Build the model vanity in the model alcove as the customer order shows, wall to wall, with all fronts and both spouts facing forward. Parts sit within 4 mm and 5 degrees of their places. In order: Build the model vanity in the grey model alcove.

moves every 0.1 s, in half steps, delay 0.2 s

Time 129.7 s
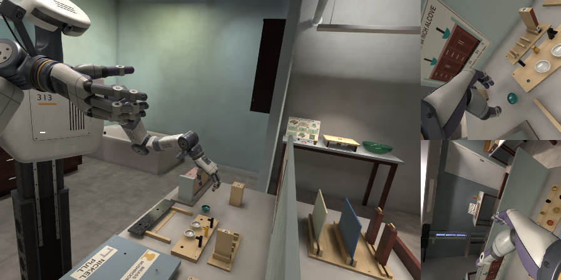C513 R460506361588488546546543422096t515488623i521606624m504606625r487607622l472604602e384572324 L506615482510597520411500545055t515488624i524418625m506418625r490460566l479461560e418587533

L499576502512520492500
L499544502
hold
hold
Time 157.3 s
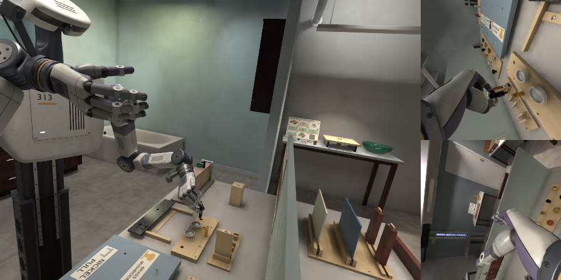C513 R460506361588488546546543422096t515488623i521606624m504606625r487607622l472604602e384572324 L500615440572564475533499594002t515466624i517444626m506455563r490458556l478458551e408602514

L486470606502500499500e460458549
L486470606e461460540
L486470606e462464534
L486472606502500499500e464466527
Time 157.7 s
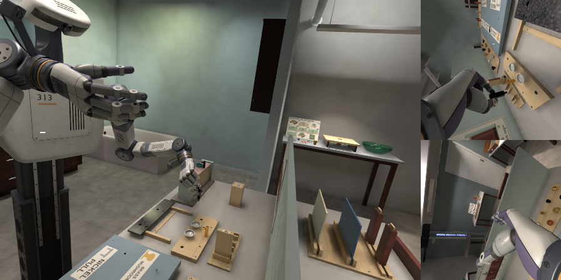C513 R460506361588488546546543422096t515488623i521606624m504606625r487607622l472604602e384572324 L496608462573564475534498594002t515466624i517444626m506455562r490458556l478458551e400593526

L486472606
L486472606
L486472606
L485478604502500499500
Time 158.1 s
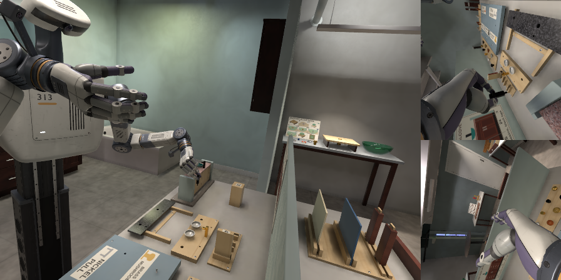C513 R460506361588488546546543422096t515488623i521606624m504606625r487607622l472604602e384572324 L493602484573564475534497594002t515466624i517444626m506455562r490458556l478458551e392586532

L486488599
L490502582
L493520558
L497526532
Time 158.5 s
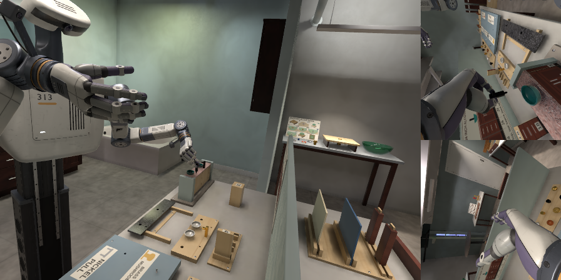C513 R460506361588488546546543422096t515488623i521606624m504606625r487607622l472604602e384572324 L490597506573564475534497594002t515466624i517444626m506455562r490458556l478458551e388581536

L497518513t502491498i501509497r499499500
hold
L500500500
hold
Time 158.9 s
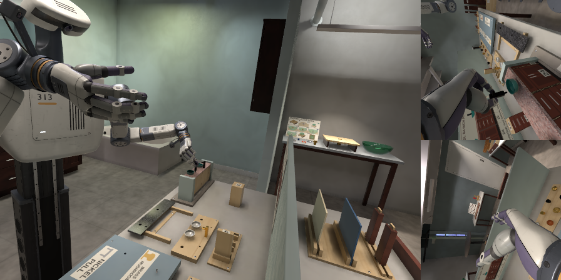C513 R460506361588488546546543422096t515488623i521606624m504606625r487607622l472604602e384572324 L489601514573564476534497594002t515466624i516444626m506455562r490458556l478458551e387580535

L500502500
L501510498502498499500
L501518498
L501516498
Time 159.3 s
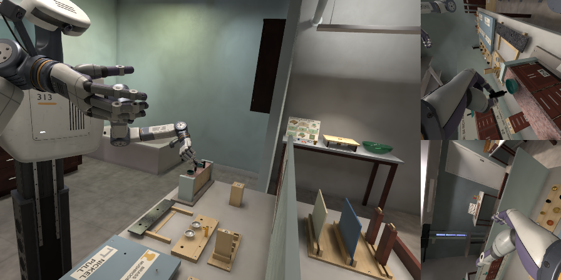C513 R460506361588488546546543422096t515488623i521606624m504606625r487607622l472604602e384572324 L489601514573564476534496594001t516466624i516444626m506455562r490457556l478458551e387581535

L500512500
L500510500
L500508500
L500508500
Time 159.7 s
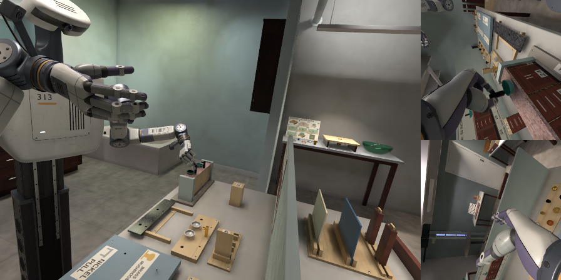C513 R460506361588488546546543422096t515488623i521606624m504606625r487607622l472604602e384572324 L489604514574564477533496594001t516466624i516444626m506455562r490457556l478458551e386581534

L500508500
hold
hold
hold
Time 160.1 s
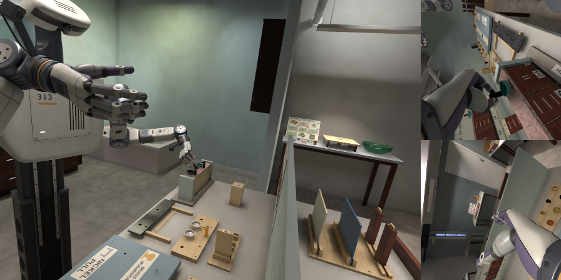C513 R460506361588488546546543422096t515488623i521606624m504606625r487607622l472604602e384572324 L489606514573564477533496594001t516466624i516444626m506455562r490457556l478458551e386582534

L500502500499502498500
L500504500
L498506501
L498506501
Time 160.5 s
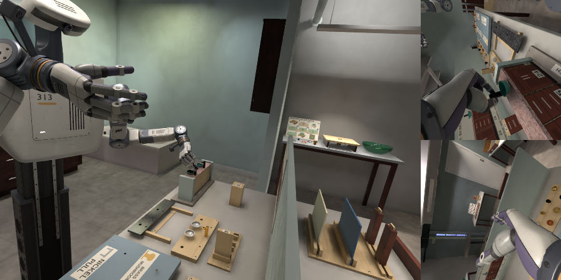C513 R460506361588488546546543422096t515488623i521606624m504606625r487607622l472604602e384572324 L489606514574563476534496594001t516466624i516444626m506455562r490457556l478458551e386582534

L500504500
hold
hold
hold
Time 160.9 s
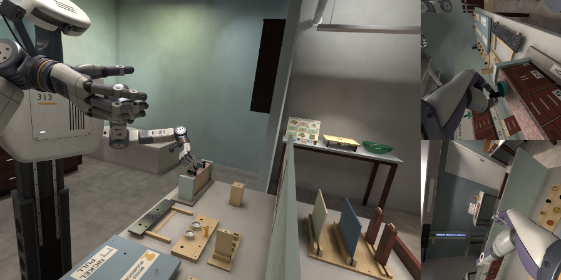C513 R460506361588488546546543422096t515488623i521606624m504606625r487607622l472604602e384572324 L489607514574563476534496594001t516466624i516444626m506455562r490457556l478458551e386583533

Lt501496499i501505499
Lt499500500i500501500
Lt500502500i500498500
Lt500504500i499496499
Lt500507500i499491499m500500502r500501502l500501501
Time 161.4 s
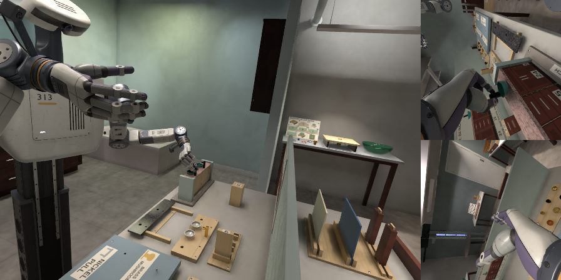C513 R460506361588488546546543422096t515488623i521606624m504606625r487607622l472604602e384572324 L489607514574563476534496594003t515467625i516443626m506455562r490457556l478458551e386583533

Lt500505500m500501507r500502504l500500503
Lt500501500i500496500m500501505r500501503l500501503
Lm500501507r500501506l501503504
Li500501500m500500505l501502504
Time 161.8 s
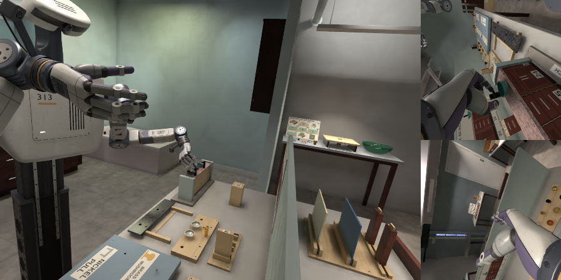C513 R460506361588488546546543422096t515488623i521606624m504606625r487607622l472604602e384572324 L489607514574563476534496594013t515473625i515434625m506456567r490459559l478459553e386583533

Lm500500505r500501505l501501503
Lr500500502
Lr500500502l501500502
hold
L498498501l500500501
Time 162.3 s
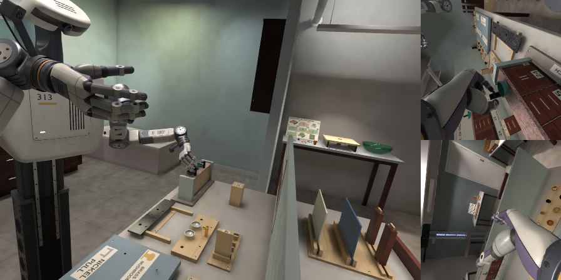C513 R460506361588488546546543422096t515488623i521606624m504606625r487607622l472604602e384572324 L489607514574563476534496594011t516472625i516435625m506457574r490460566l479461559e386583533

L492482502
L483464505
L468450503
L452444501e464492491
L432446496e453502474
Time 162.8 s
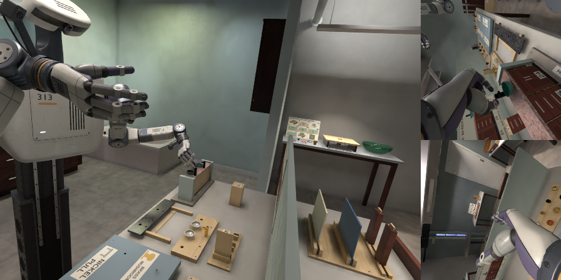C513 R460506361588488546546543422096t515488623i521606624m504606625r487607622l472604602e384572324 L487602514574563476534496594011t516472625i516435625m506457574r490460566l478461559e385581534

L421454491t499506500i499494500e438500465
L415462486t499516500i499484500
L415468486
L426474489i500491500e450504454
